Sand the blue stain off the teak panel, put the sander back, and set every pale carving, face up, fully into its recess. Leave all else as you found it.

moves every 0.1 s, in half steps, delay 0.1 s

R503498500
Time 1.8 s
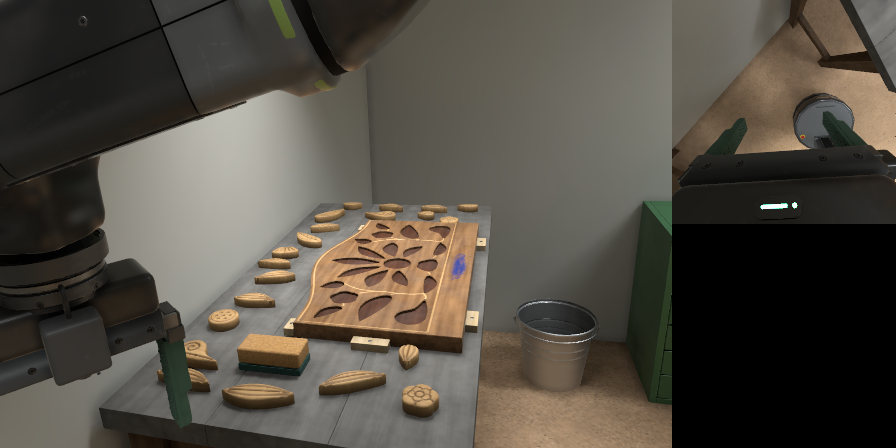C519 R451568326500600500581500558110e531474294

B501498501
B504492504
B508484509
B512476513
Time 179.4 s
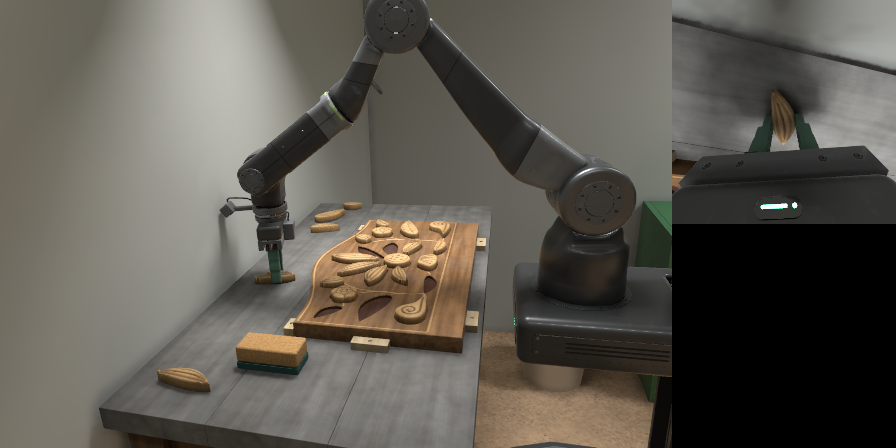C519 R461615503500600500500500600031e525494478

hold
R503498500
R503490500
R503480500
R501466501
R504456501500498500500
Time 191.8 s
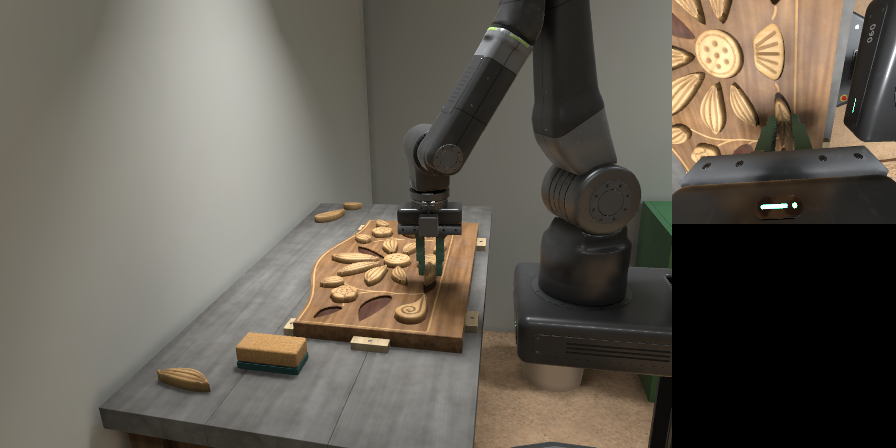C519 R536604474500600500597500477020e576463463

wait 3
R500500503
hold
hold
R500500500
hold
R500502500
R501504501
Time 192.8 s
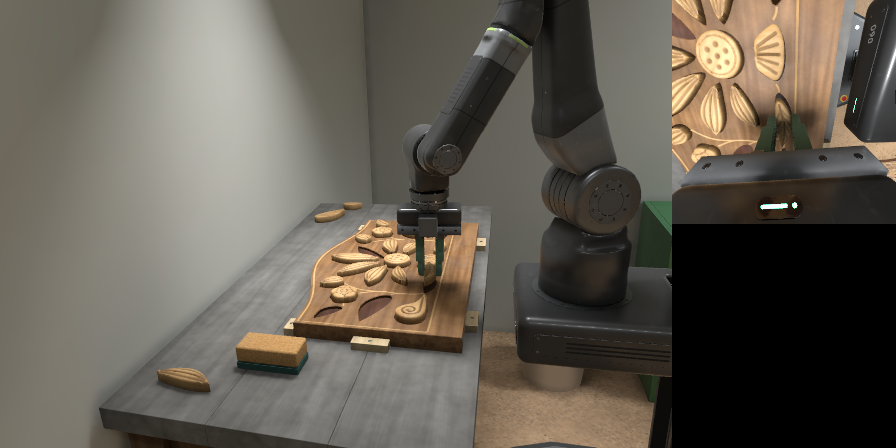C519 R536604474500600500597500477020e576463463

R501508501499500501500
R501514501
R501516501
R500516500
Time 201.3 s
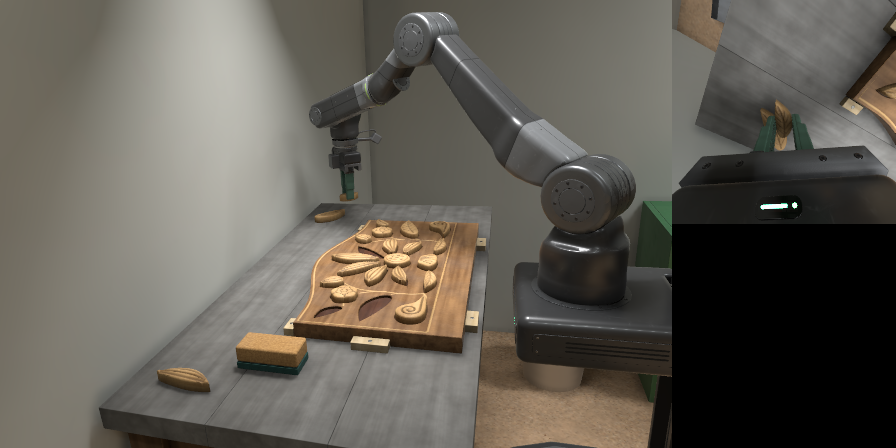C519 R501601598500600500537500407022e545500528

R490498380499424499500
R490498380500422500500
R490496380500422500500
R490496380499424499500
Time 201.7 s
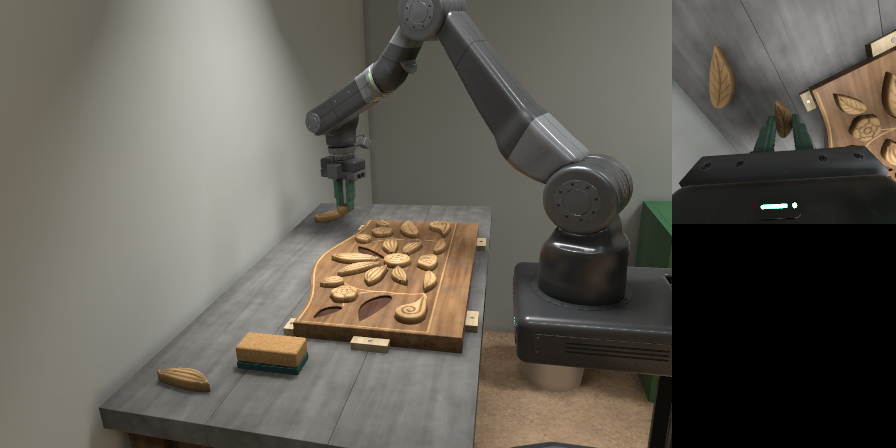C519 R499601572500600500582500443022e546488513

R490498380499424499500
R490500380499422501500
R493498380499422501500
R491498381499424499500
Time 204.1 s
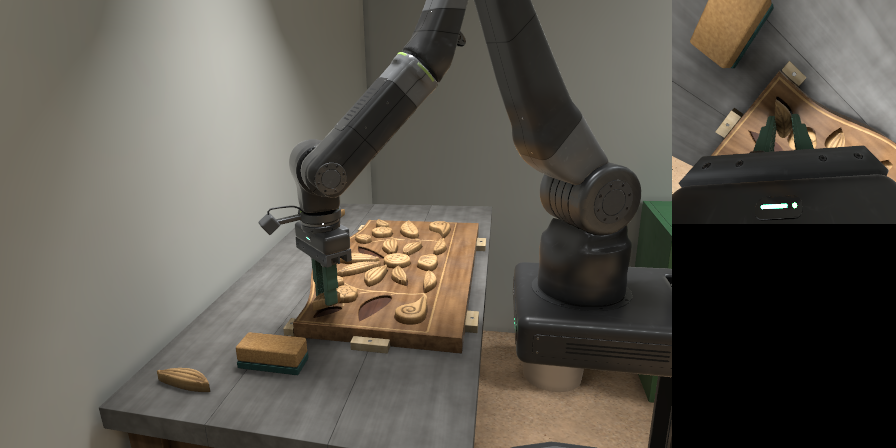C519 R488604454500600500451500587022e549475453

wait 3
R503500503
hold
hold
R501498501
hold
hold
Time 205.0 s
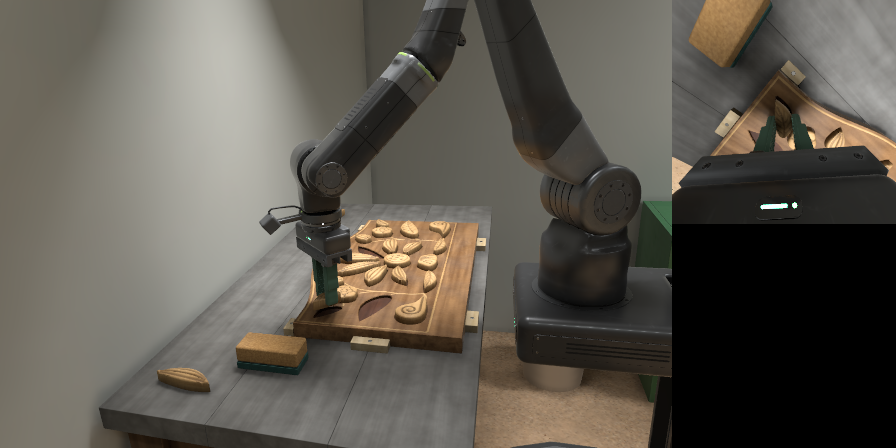C519 R488604454500600500451500587022e549475453

R501502501
R501506501
R501510501
R503514500
R503516500
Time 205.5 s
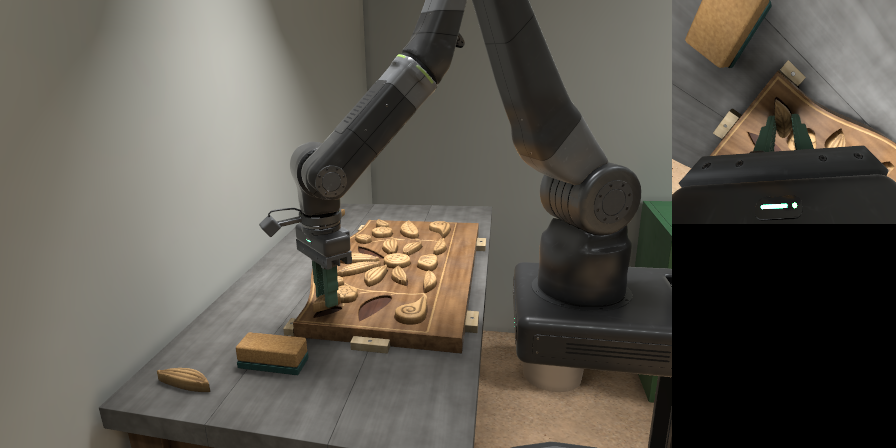C519 R488606454500600500451500587022e548476453

R501516501
R501512501
R503508500
hold
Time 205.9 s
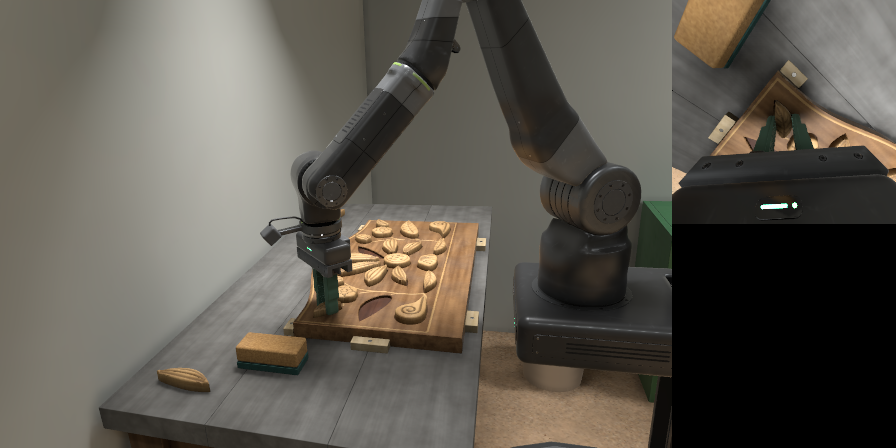C519 R488609454500600500451500587022e545477452

hold
hold
R501500501
hold
hold
hold
R501498501
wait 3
R501498501500500500510
R501498501500500500506
hold
hold
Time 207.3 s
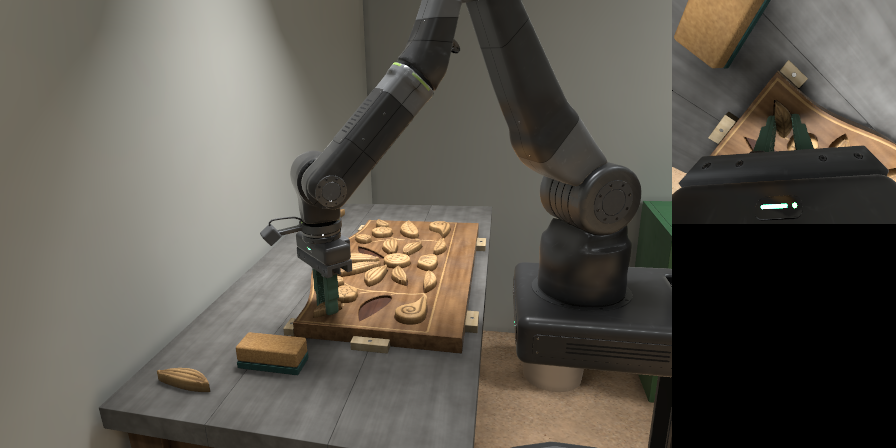C519 R488609454500600500451500587022e545477452

hold
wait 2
R503496500
R501490499
R498480496500502500500
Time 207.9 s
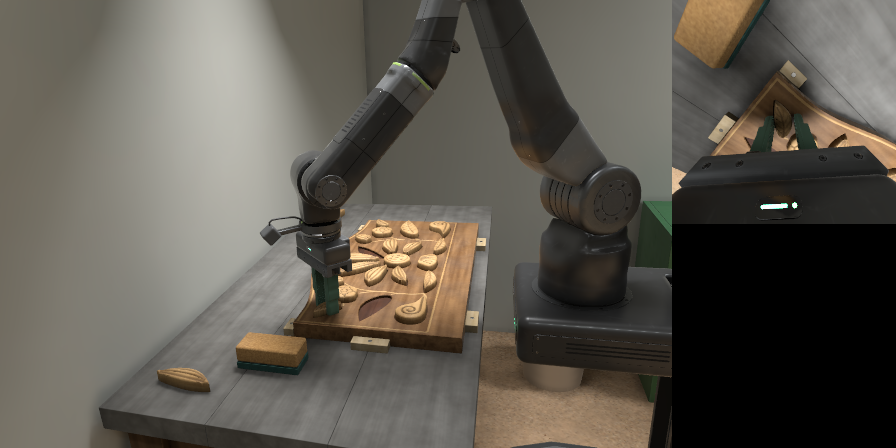C519 R488609454500600500451500587028e545477452

R488474489500506500516
R469474477500516500500
R447480463500528500500
R425488446500540500500
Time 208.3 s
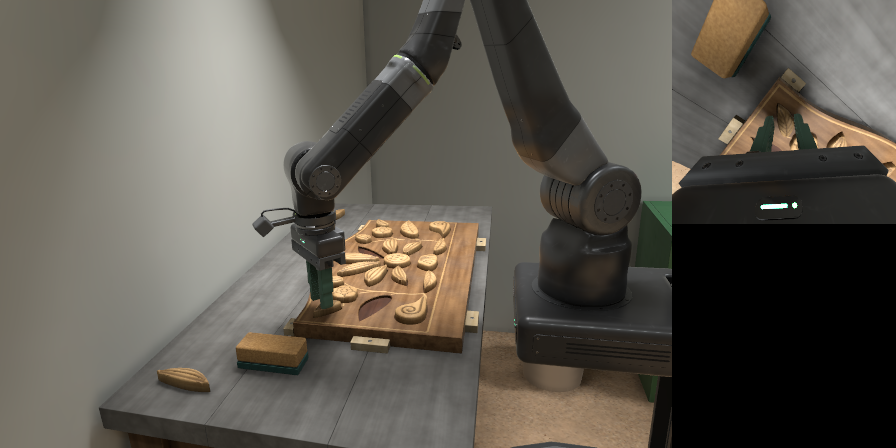C519 R485604452500600500457500590036e547477452

R410494435500548500500
R402498430500552500500
R400500428499552501500
R402500427500552503500
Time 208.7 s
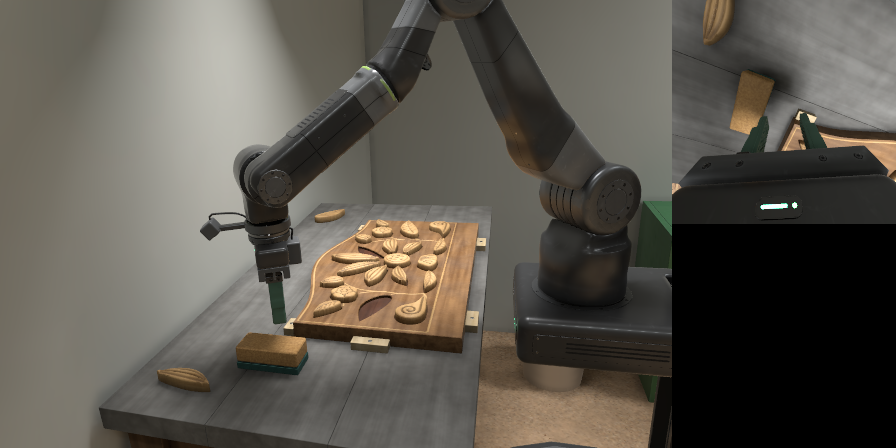C519 R466603438501600500489500599044e537485445

R403500428500552503500
R409500434499548501500
R421504444499542501500
R444508460499530501500
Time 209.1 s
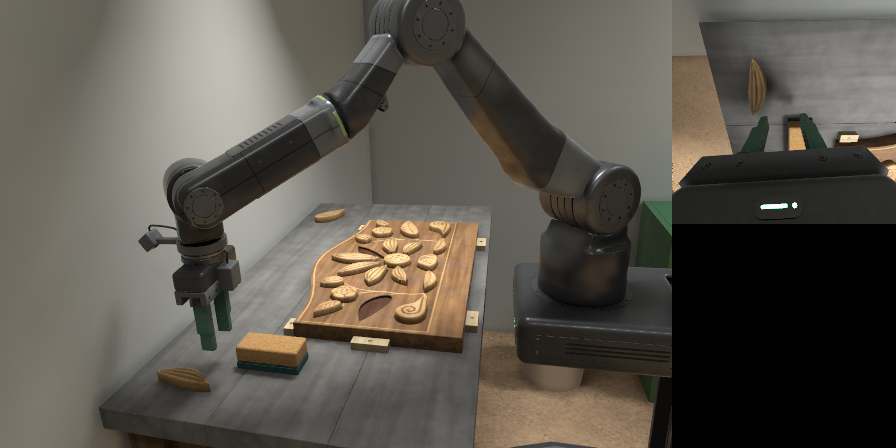C519 R445603423500600501526499596044e525499437

R466510475499520501500
R485506489
R496504496
hold
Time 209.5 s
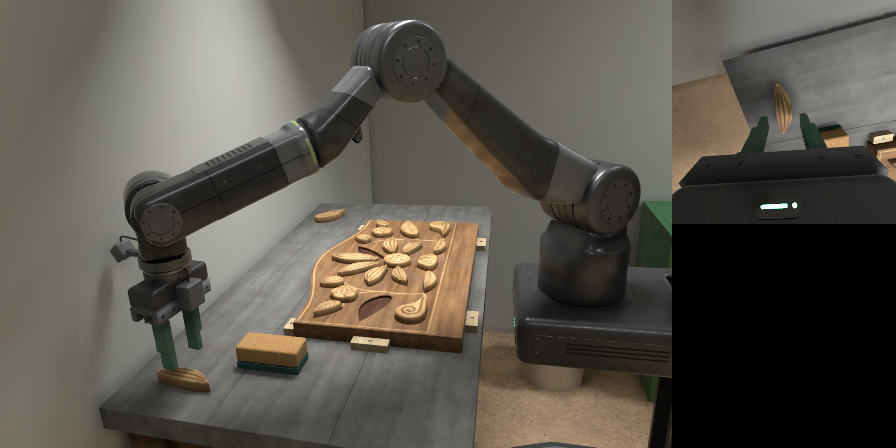C519 R436605416500600500542500591044e519508433

R501500501500500500500
hold
hold
hold
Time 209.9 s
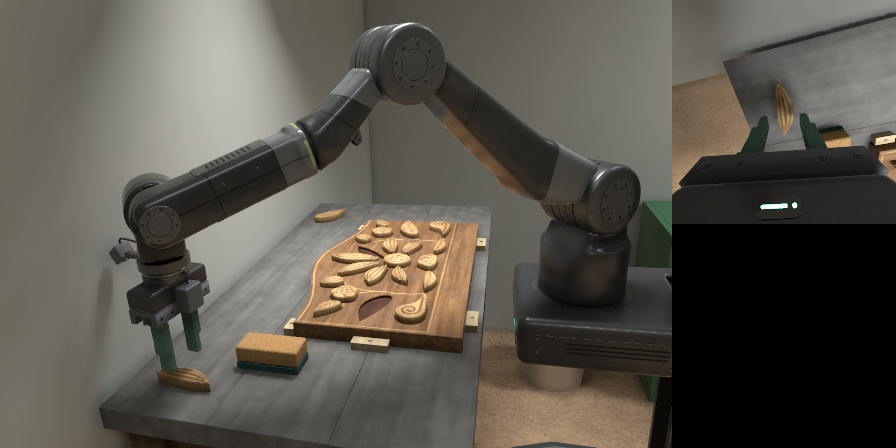C519 R436606416500600500542500591044e519509433

R503506503
R503516503
R503528503
R503534503
R503532503
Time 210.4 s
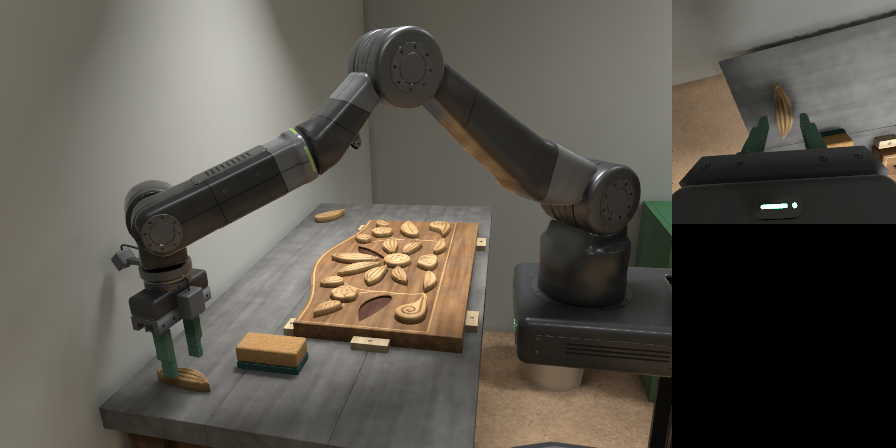C519 R436609417500600500542500591044e518510432

R501522501499500501474
R503510500
hold
hold
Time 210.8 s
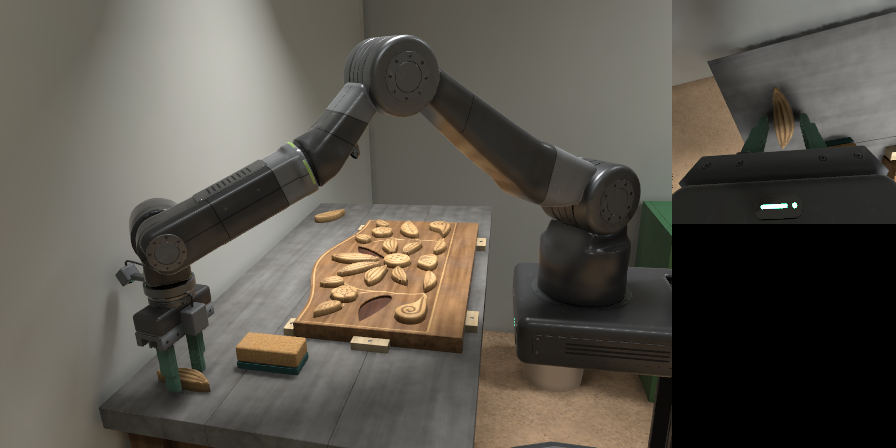C519 R436615417500600500542500591044e517512432

hold
hold
R501496501
R501488501
R503478503
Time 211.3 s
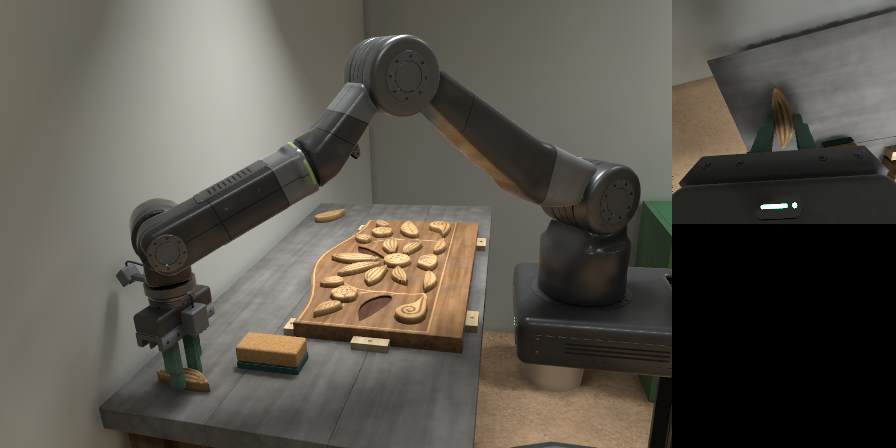C519 R436615417500600500542500591027e517512432

R503466503
R504456504500498500500
R512452516500490500500
R523456531500478500500
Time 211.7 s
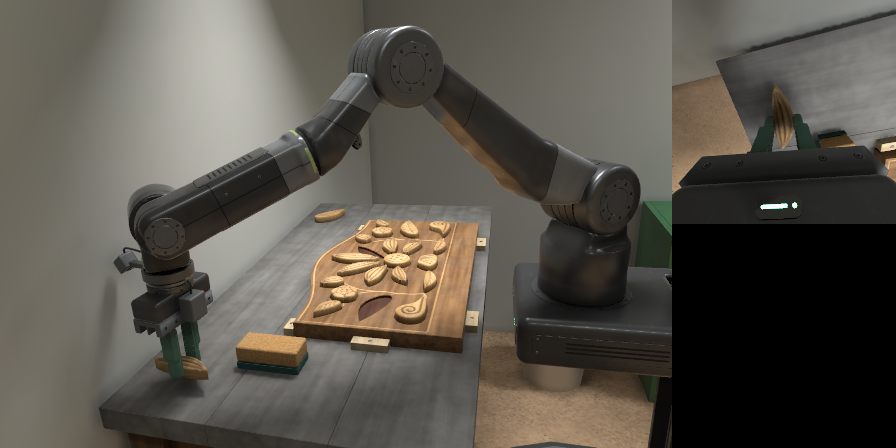C519 R436608417500600500541500591027e519509433

R539466555500462500500
R556480575501448499500
R567490590500436500500
R573494598500430500500
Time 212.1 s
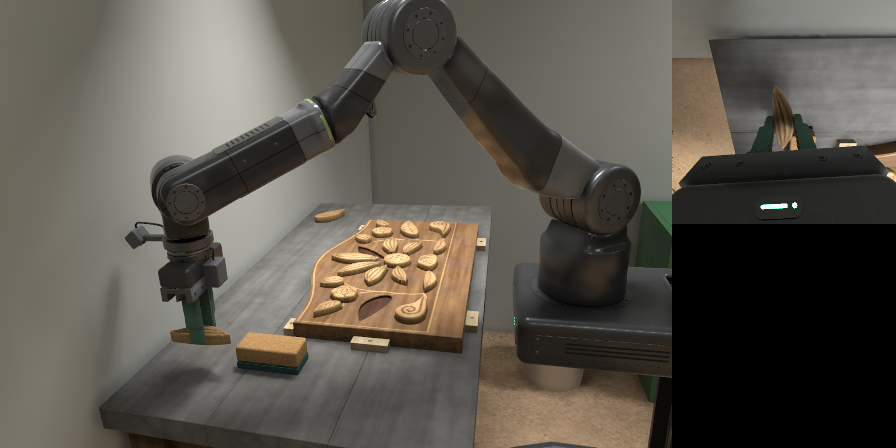C519 R444602428500600500516500599027e525498439

R577496602501426499500
R577498602501426499500
R576498601500426500500
R574498603501426501500
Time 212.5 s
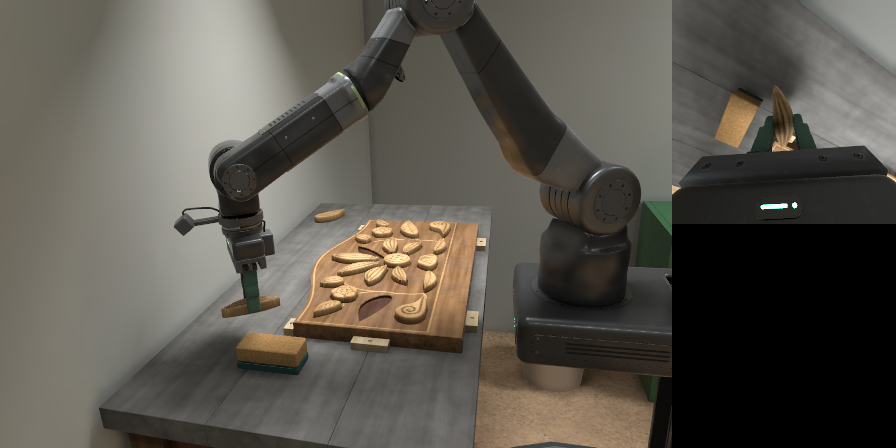C519 R459601449500600500463500593027e533486450

R574498603501426501500
R576498601501426499500
R576498601501426499500
R576498604501426499500
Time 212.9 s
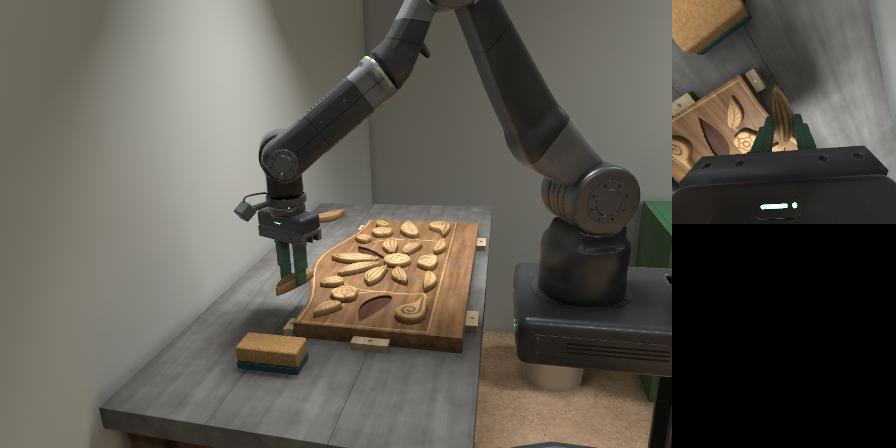C519 R475601471500600499420500560027e542479461

R576498604500426500500
R576500601501426501500
R576500601501426501500
R574498600503426500500
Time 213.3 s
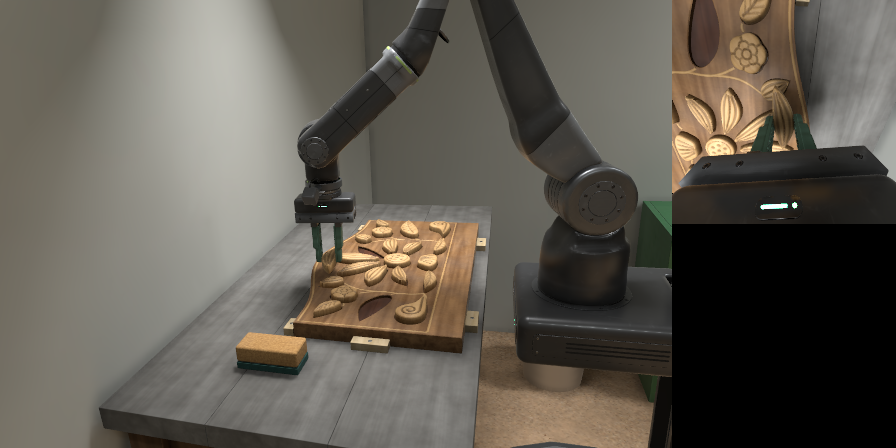C519 R491601493500600499400500510027e550474472

R568500594501432499500
R559504581501440499500
R544510559501456499500
R530512538503472500500
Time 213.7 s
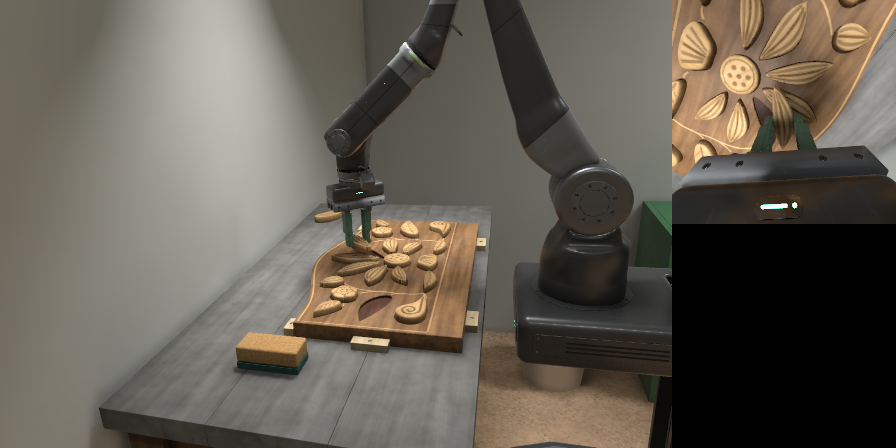C519 R505602513500600499408500461027e555472481

R515510519501486501500
R505506507500494500500
hold
hold
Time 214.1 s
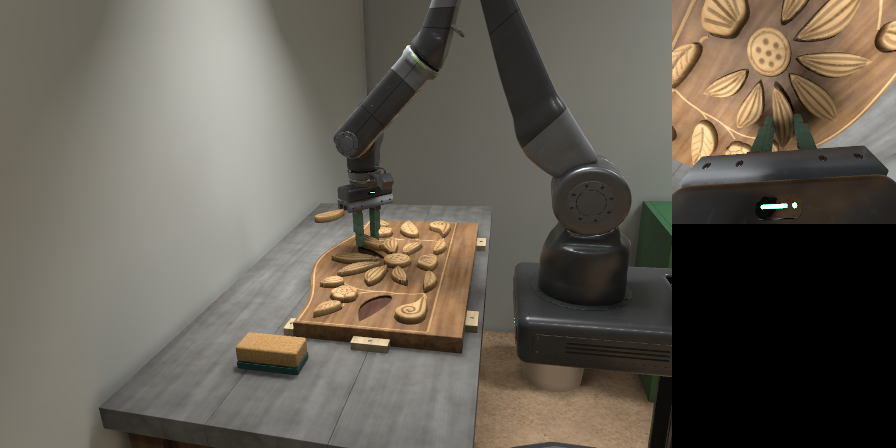C519 R509604518500600500414500448027e555472484

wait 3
R501500499
hold
hold
R501498499
hold
hold
R501502499
R501506499
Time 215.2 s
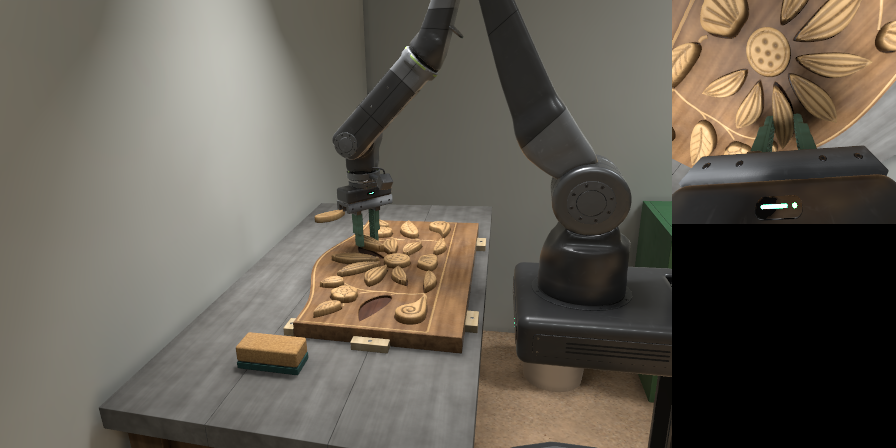C519 R509604518500600500414500448027e555473484

R501512499
R501514499
R501516499
R503514500
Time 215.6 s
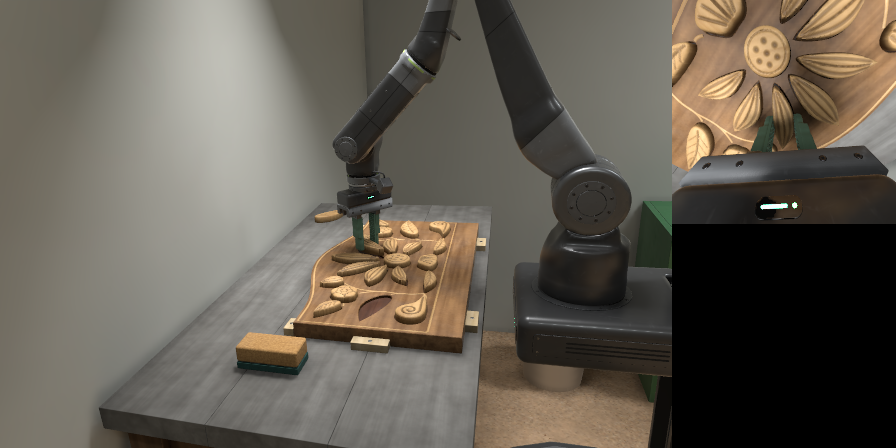C519 R509607518500600500414500448027e553474485

R503512500
R501508499
R501504499
hold
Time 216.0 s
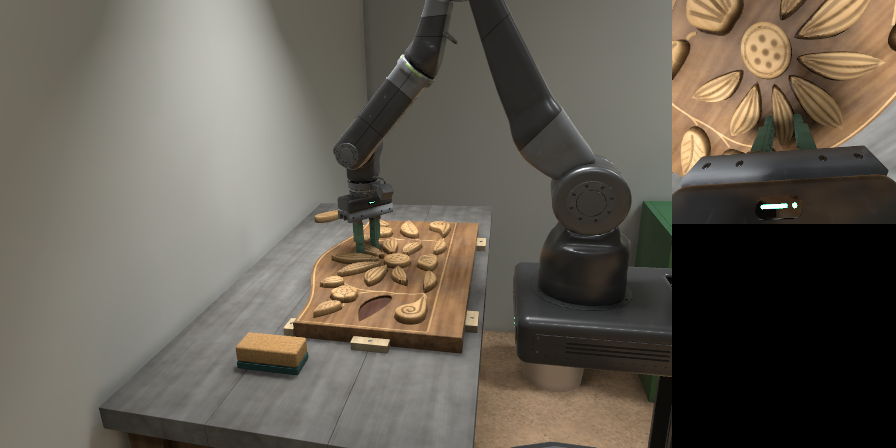C519 R509609518500600500414500448027e551475486

hold
R501498499
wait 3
R500500500500500500510
R500500500500500500506
hold
hold
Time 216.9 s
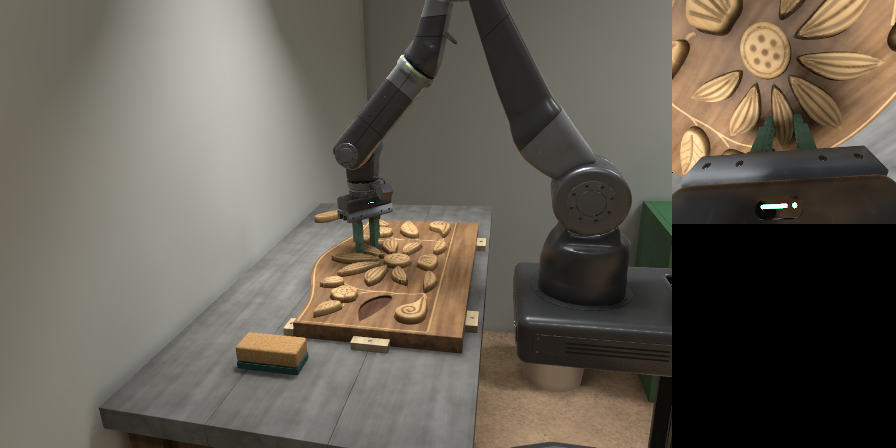C519 R509609518500600500414500448027e551475486

hold
R503500500
R503498500
R501494499
R500486500
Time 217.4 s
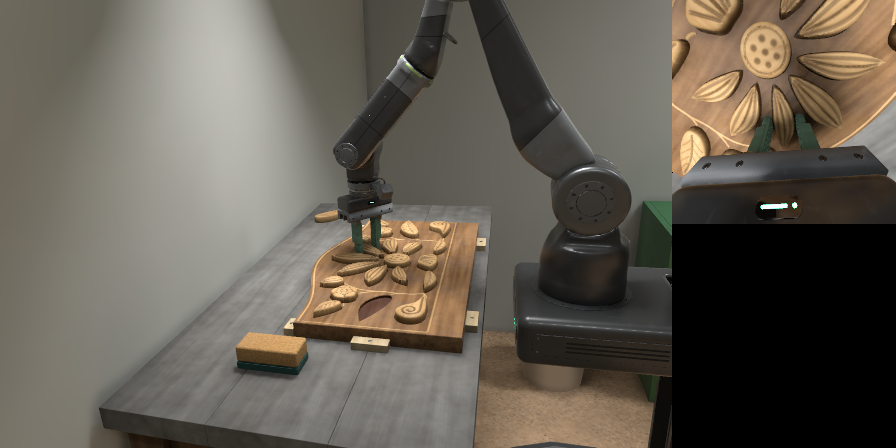C519 R509609518500600500414500448033e551475486

R500478506501504501500
R498474520501512501520
R492474541500522500500
R485480564500534500500
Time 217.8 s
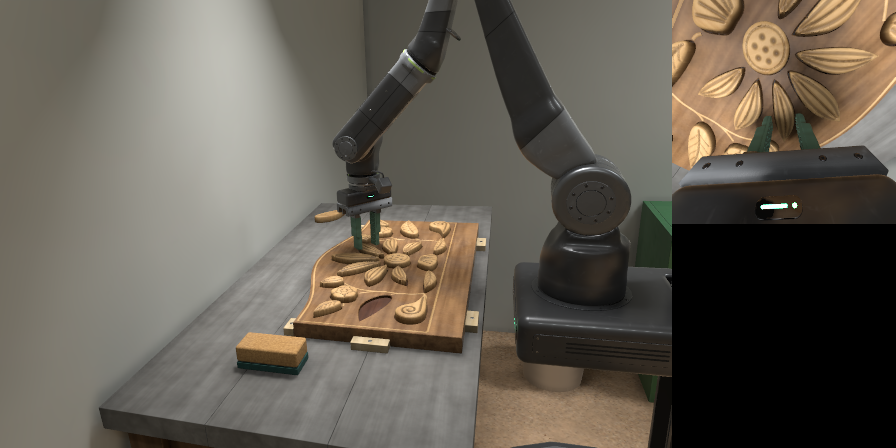C519 R509605520500600500412500452033e554473485

R477490587500548500500
R474496603500558500500
R471498612500562500500
R472498615500562500500
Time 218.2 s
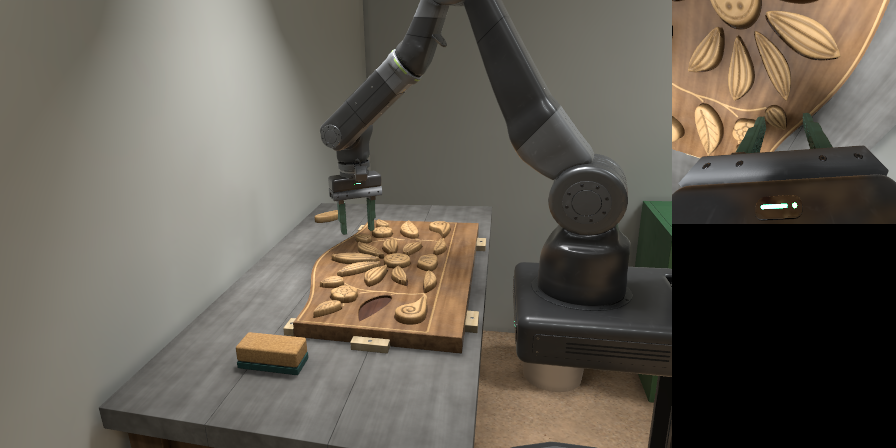C519 R504603538500600500401500483053e551477494

R473500613500562500500
R473500613501562501500
R471498612501562501500
R471498612501562501500
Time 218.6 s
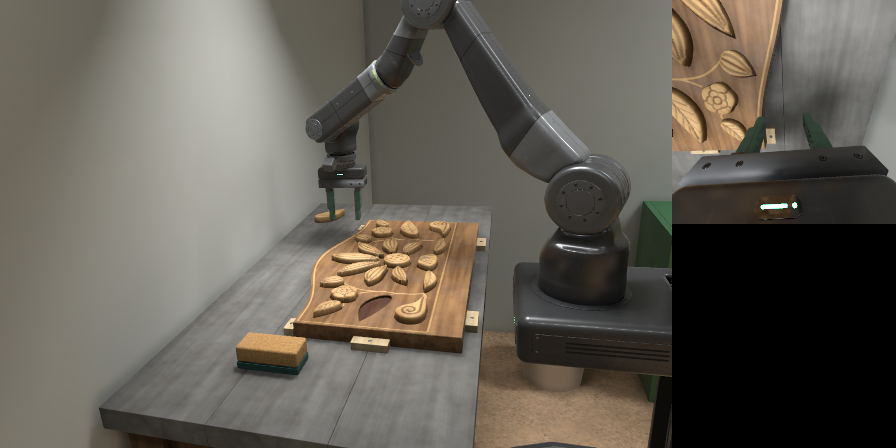C519 R498603562500600499404500530053e545486508

R471498612501562499500
R471500609501560499500
R474502600501554501500
R479504583501546501500
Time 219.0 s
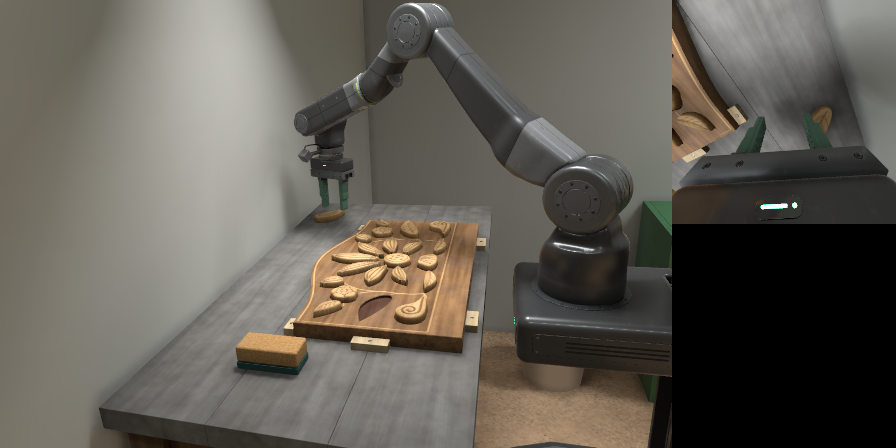C519 R491603587501600499428501569053e540499522

R486508557501532501500
R492510533501520501500
R496506513
R500504503
